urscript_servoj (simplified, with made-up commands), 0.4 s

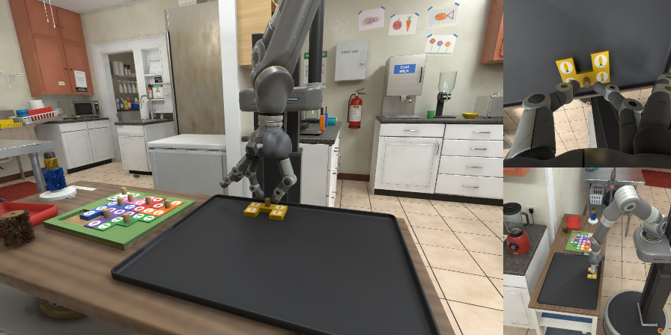R joints -42 46 -33 133 61 26 52, 420 52 54, -2 -5 -100, -31 -95 5, 24, tips 0 -25 175, 30 122 160, 0 22 178, -30 122 159. Torso joints 902. Base. Camera 1046 170 292, -94 -24 -25, -24 97 -3
servoj([-0.7268, 0.7949, -0.5775, 2.3144, 1.0694, 0.4509, 0.8997])
rq_move(216)
set_thumb([0.000, -0.025, 0.175])
set_index([0.030, 0.122, 0.160])
set_middle([0.000, 0.022, 0.178])
set_ring([-0.030, 0.122, 0.159])
set_torso([0.902])
set_base([0.000, 0.000, 0.0000])

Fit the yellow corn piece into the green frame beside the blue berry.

servoj([-0.6974, 0.8153, -0.5436, 2.3050, 1.1159, 0.4264, 0.8683])
rq_move(237)
set_thumb([0.000, -0.019, 0.175])
set_index([0.030, 0.125, 0.156])
set_middle([0.000, 0.014, 0.178])
set_ring([-0.030, 0.125, 0.156])
set_base([0.000, 0.000, -0.0002])
